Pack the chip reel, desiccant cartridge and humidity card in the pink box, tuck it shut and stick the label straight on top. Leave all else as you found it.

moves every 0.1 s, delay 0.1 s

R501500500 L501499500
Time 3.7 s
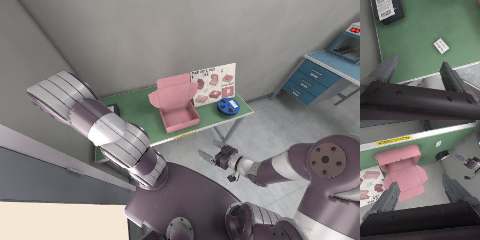C554 R535638312438548562423479439094e567543262 L411657341479581555595530492094e441544299 E526554

R505500500500501501500 L504499502
R510501499500504503500 L508499505500501499500
R520503499500507507500 L516499510500503497500
R530505500500511510500 L525499516501504495500
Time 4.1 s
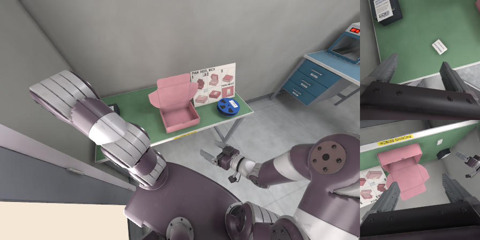C554 R539639312439544566421475444094e571545264 L414657344482581555595528490094e442544300 E526554

R537506501500513512500 L531499520501504495500
R539506500500514513500 L532498521501505495500
R539507499500514513500 L532498521501505494500
R538507499500514512497 L531499521501505494500
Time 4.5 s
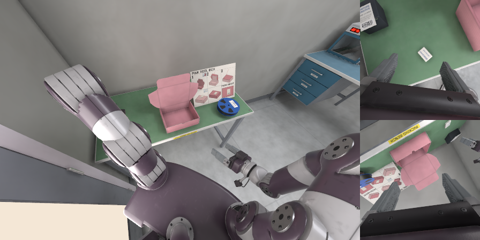C554 R555642312446533577418459460094e587553266 L427657353492582557597521484094e446543305 E526554

R538507498499514512500 L530499521501505494500
R538507498499514512497 L530498521501505494500
R538507497500515512500 L530498521501505494500
R538508496500515512496 L530498521502505494500
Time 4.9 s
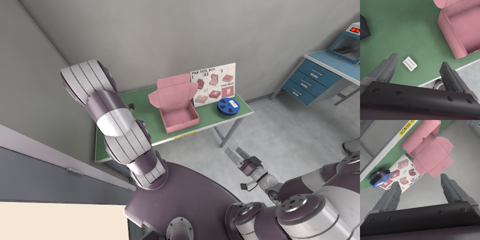C554 R572645311458525587420444478088e601561262 L441656362503582557597512477094e451543311 E526554

R538508496500514513500 L530498520502505494500
R538508495500514513496 L531498520501505494500
R538509493499514512500 L531499521501505494500
R538509492499514512496 L530499521501505494500
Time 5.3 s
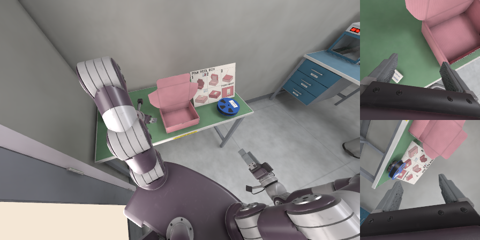C554 R588649309473519595430429494080e611569255 L454656372514580558595505471094e455545317 E526554

R537510491500515512500 L523498516501504495500
R536510490500515512496 L514498509501502497500
R536511487499514512500 L506498504
R535511485499514513497 L501499501501501499500
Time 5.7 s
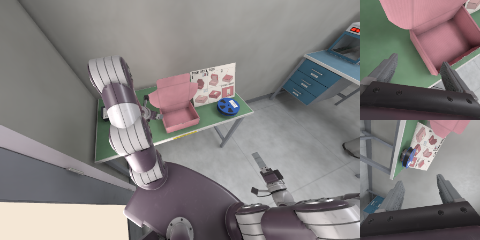C554 R604654304491516598444417508072e618576247 L461656377520579558594500467094e457545320 E526554

R533512483500514513500
R532512481500514512497
R531513479499515512500
R529514477499515512500
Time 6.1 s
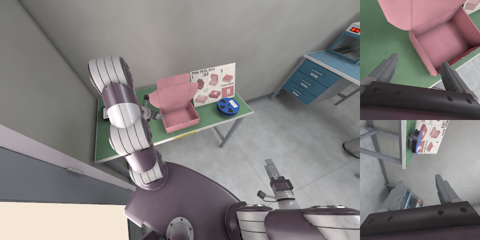C554 R618659296509516598464408518066e622581238 L461656377521579558594500466094e457546320 E526554

R527514475500514512500
R524514473500514513500
R522515471499515513500
R520516469499515512500
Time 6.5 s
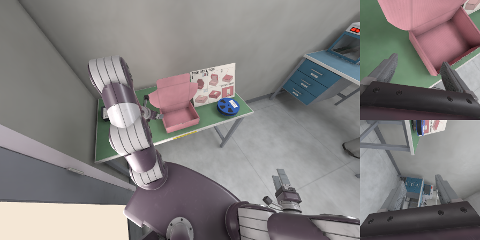C554 R629666285526520595487404524066e623586227 L461656377521579558594500466094e457546321 E526554

R518515469499514512500
R516515469499513512500
R513512474499511510500
R508508484499508507500
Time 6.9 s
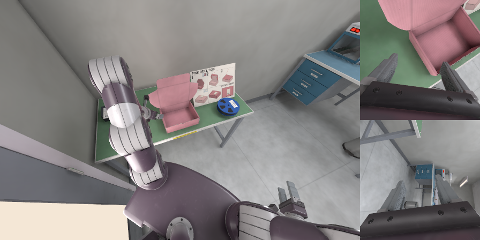C554 R636672272539526588508403525066e622588217 L461656377521579558594500466094e457546321 E526554

R504503492
L500500500
hold
R499500500
hold
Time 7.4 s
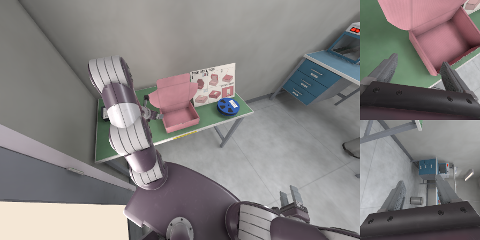C554 R637674270542528587512404525066e622588216 L461656377521579558594500466094e457546321 E526554

B501499503
B504497511
B508494522
B512492533
B516489543
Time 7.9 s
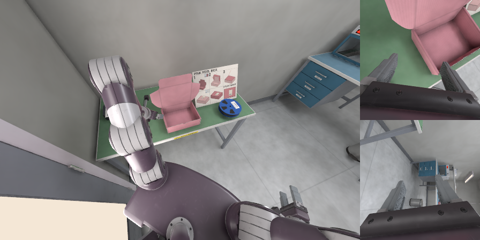C553 R638673270542527587512404525066e624589218 L462656377521579558594500466094e457546321 E526554

B519487552
R501500501 B522485560
B525483567
B527482572
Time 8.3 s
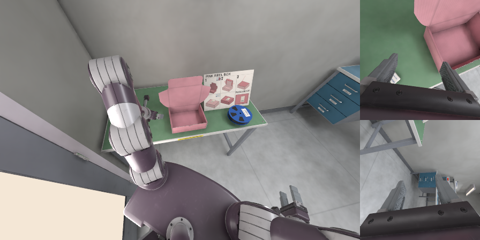C553 R638673270542528587512404525066e625588220 L461656377521579558594500466094e457546320 E526554

B528482575
B529481577
B529481577
B528482576
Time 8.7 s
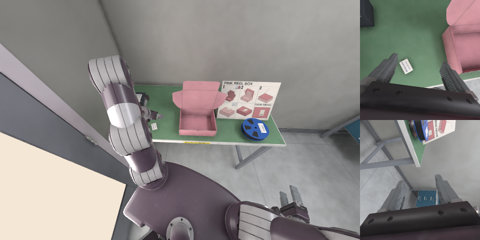C554 R637674270541528587512404525066e624588220 L461656377521579558594500466094e456546320 E526554

B527483572
B526483568
B523485561
B520487554
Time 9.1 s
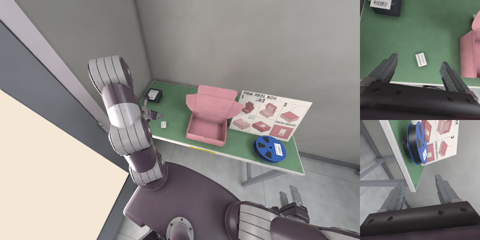C554 R637674270541528587512404525066e624588219 L461656377521579558594500466094e456546320 E526554

B516489545
B513491535
B509493525
B505496514
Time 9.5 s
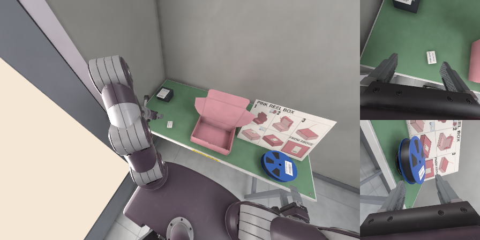C554 R637674270542528587512404525066e622588217 L461656377521579558594500466094e457546320 E526554

hold
hold
hold
hold
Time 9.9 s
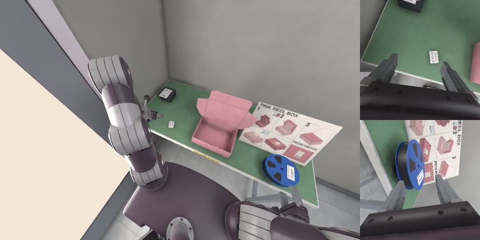C554 R638673270542528587512404525066e622588216 L461656377521579558594500466094e457546321 E526554

hold
E499500
E484498
E456495
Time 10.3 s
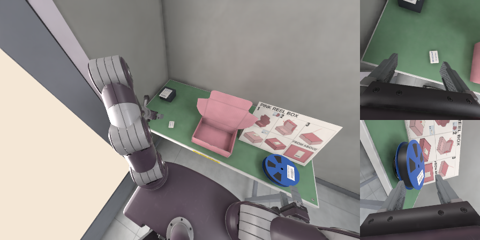C554 R637674271541528587512404525066e622588216 L461656377520579558594500467094e457546320 E526554

E422492
E397489
E387488
E396489
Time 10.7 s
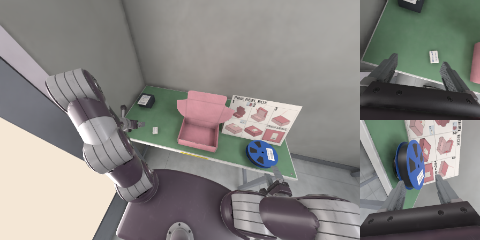C551 R617674312510528596503404528066e621589256 L416656354500579562600500500094e430546300 E507552

E423492
hold
hold
hold
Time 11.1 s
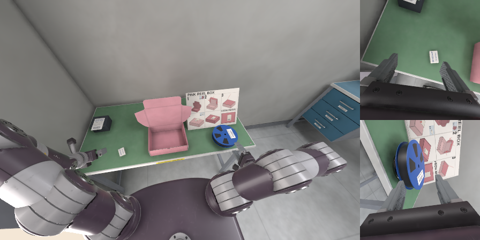C550 R586675344480528594494404527066e607590292 L382657320481579559595500531094e413547273 E489550

hold
hold
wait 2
R499504500
R499510500
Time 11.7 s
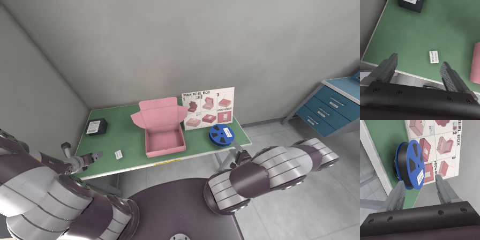C549 R585675345479528594494404527066e607590293 L381657319480579558595500532094e412547272 E488550

R498517502502501501500
R498522505505501501500
R498522510509501502500
R497518515511500502500
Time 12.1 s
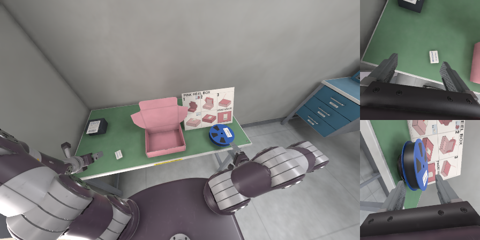C549 R584683347479522595495402521066e608605296 L381657319480579558595500532094e412547272 E488550

R495513517509500502500
R495508519507501502500
R495505520
R495502521
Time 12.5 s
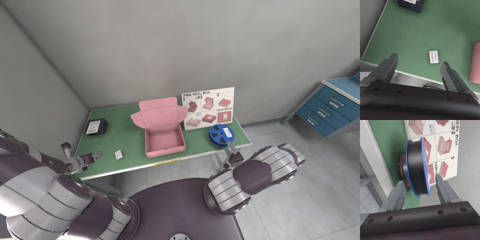C549 R582689355478509597498400509066e605615304 L381657319480579558595500532094e412547272 E488550

R495501520
R496501518
R497500513
R498499507
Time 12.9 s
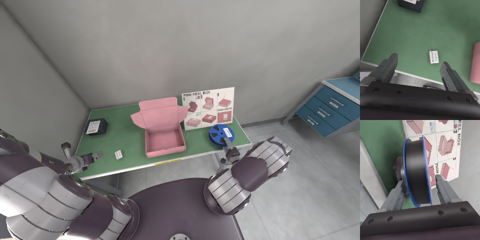C549 R580690363479509597498400509066e601616312 L381657319480579558595500532094e412547272 E488550

R499499503501500500500
hold
hold
R500499499500500500460
